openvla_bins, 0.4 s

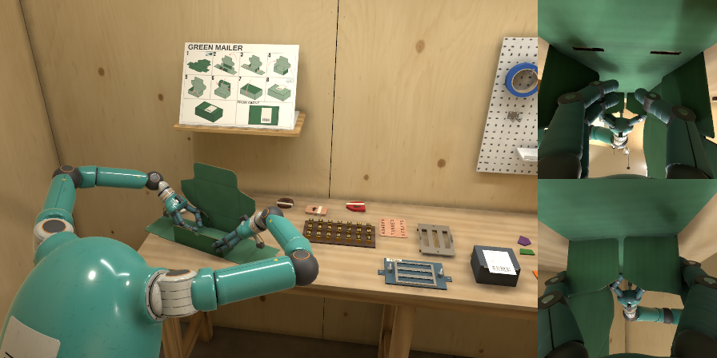R -142 205 1725, -66 35 67, -51 44 -74, 126, tips 0 -85 139, 12 68 146, -12 70 146. L -268 178 1801, 68 73 -3, 49 -42 76, 21, tips 0 19 144, 12 -20 145, -12 -19 145. Base. Camera 1863, -2 -88 -47

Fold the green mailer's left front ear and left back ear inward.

128 128 128 128 128 128 248 128 128 128 128 128 128 128 128 128 124 127 129 128 128 128 63 128 131 129 128 126 129 128 126 129 128 128 128
